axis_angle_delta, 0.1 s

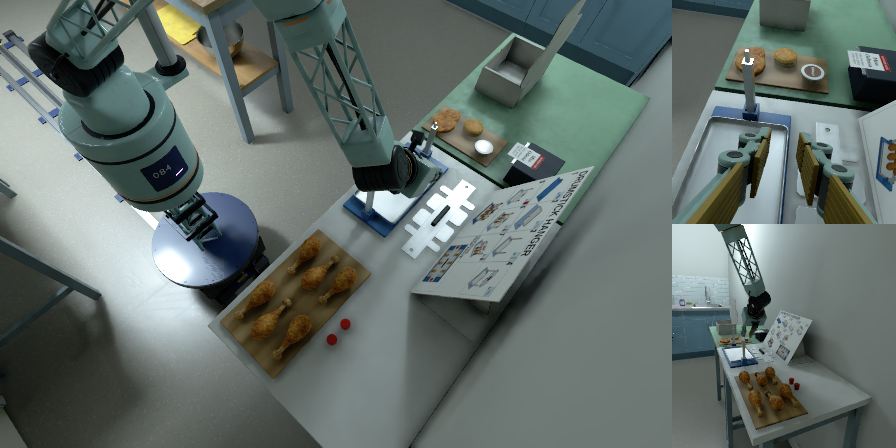R 757 454 134, 0 71 -71, 100 0 0, 33. Base. Camera 982 -158 956, -32 35 -88, 74 67 -1

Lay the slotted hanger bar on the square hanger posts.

position: 4.4 -2.7 -1.6; rotation: 0.86 -0.03 -0.52 0.5
base: 0.0 0.0 0.0
